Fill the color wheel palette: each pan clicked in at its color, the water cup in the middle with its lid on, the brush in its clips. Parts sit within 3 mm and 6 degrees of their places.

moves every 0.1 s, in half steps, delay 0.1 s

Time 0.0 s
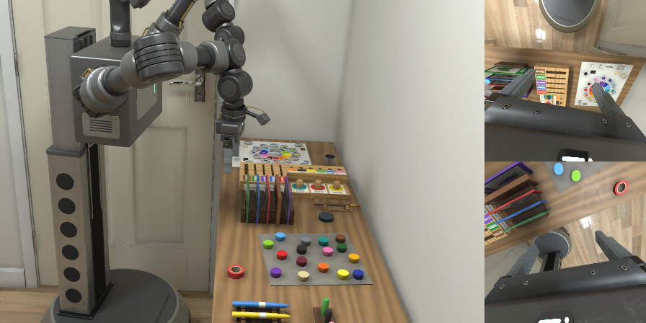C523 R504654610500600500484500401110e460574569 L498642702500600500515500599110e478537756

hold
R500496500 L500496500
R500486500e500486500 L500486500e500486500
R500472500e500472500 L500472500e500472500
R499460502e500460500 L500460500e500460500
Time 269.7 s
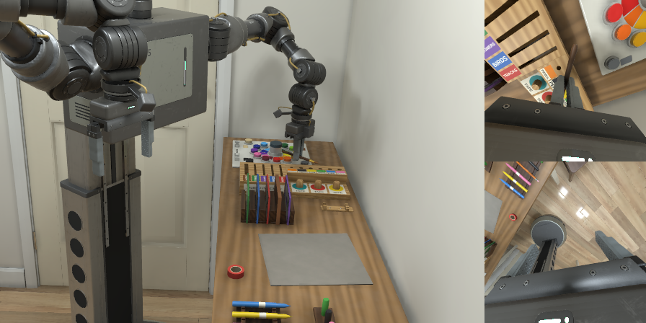C523 R453608497500600500441500420110e394531478 L558685705500600500566500575007e531583745

L430500591500538500500e388484544
L423500586502536501500e390484533
L420498580500536500500
L415500577500538500500
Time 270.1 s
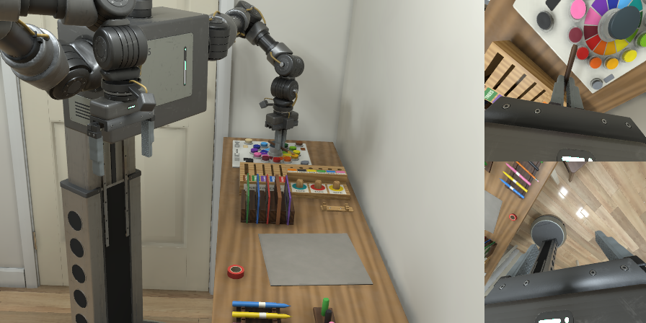C523 R453608497500600500441500420110e395530478 L541685726500600500585500552007e502579756

L409500571500538500500e395476510
L408500568500538500500e389478504
L411500572500536500500
L416500578500536500500
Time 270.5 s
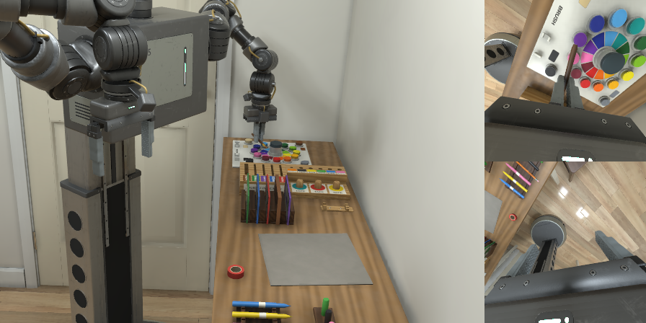C523 R453608497500600500441500420110e394531478 L525686739500600500595500531007e485575757

L425506583502538501500
L436516580502536501500
L457536558500528500500e469520497
L478552531500518500500
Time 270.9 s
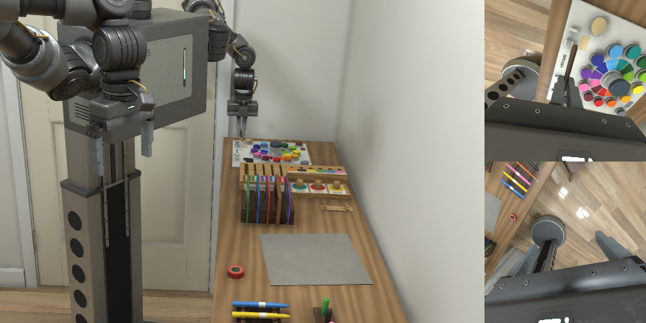C523 R453608497500600500441500420110e394531478 L509689757500600500600500504007e469572756

L493548512
L500530504
L503516499
L499508497
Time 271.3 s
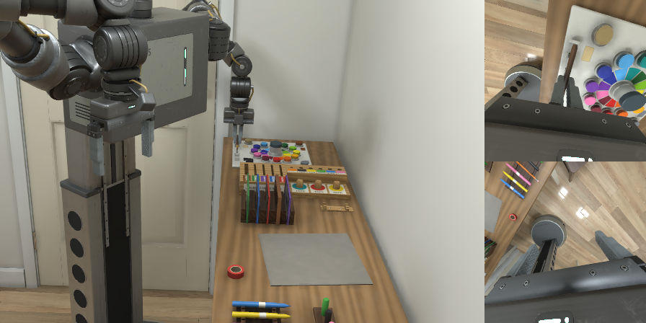C523 R453608497500600500441500420110e394531478 L509696759500600500600500500007e470578756

hold
hold
hold
L501508498
L502516497500502500500
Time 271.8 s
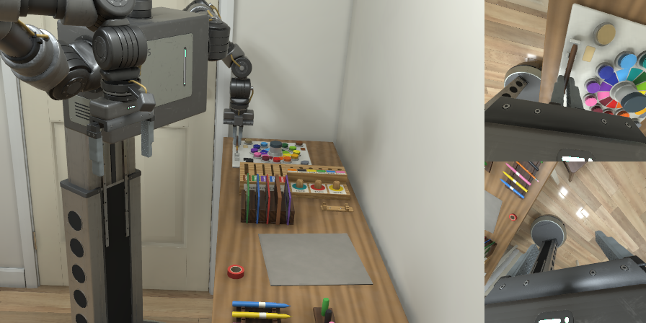C523 R453608497500600500441500420110e394531478 L508697758500600500600500500007e470579756

L502518497
L500518500
L500516500
L500516500
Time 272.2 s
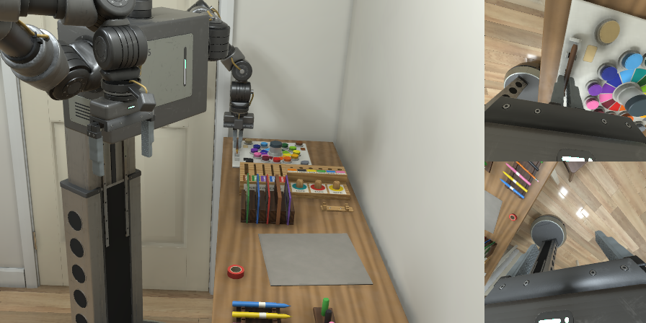C523 R453608497500600500441500420110e394531478 L509700758500600500600500500007e471582756

L500514500
L500512500
L500512500
L500510500
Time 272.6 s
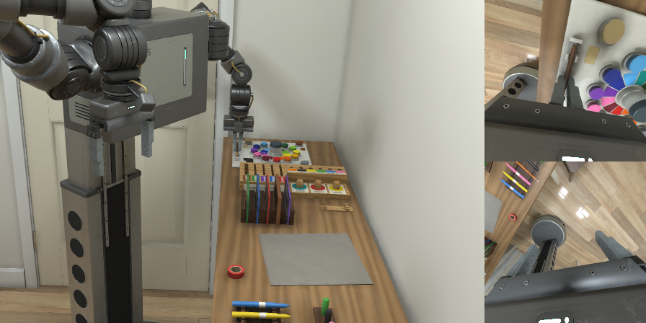C523 R453608497500600500441500420110e394531478 L509703758500600500600500499007e472584756

hold
hold
L500510500500500500517
hold
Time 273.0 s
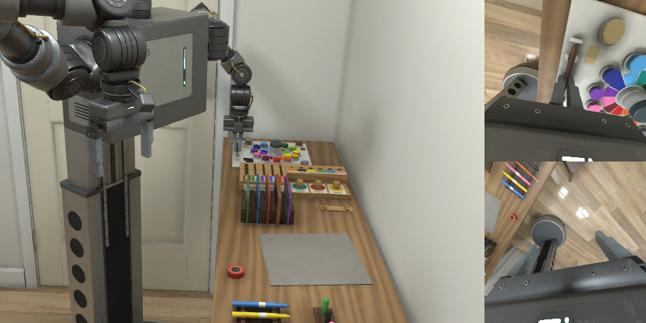C523 R453608496500600500441500420110e394531478 L509703758500600500600500499007e472584756

hold
hold
hold
L500492500
L500478500500500500540
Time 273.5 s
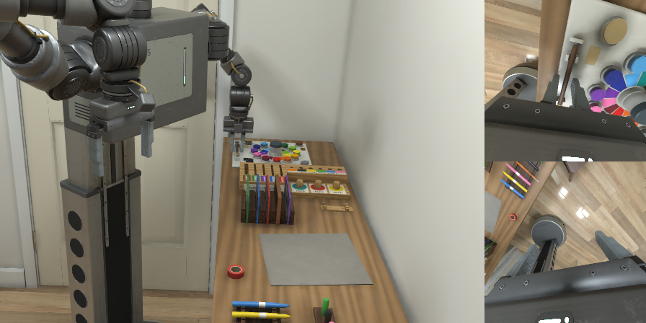C523 R453608497500600500441500420110e394531478 L509704758500600500600500499024e471585756

L501452503500500500540
L503428502500500500540
L517416506500500500540e495436497
L534412514500500500540
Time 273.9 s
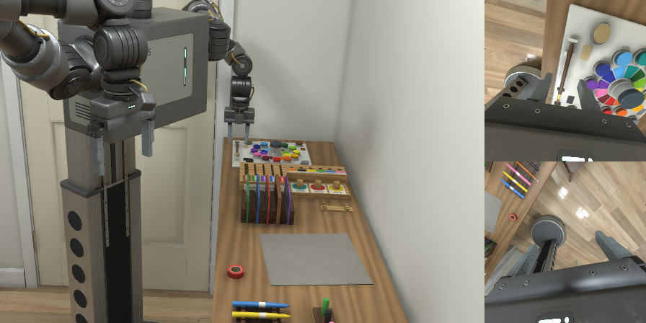C523 R453608497500600500441500420110e394530478 L510690758500600500600500499063e470573756

L552420523500500500540
L565428528500500500532
L569440529
L565446528
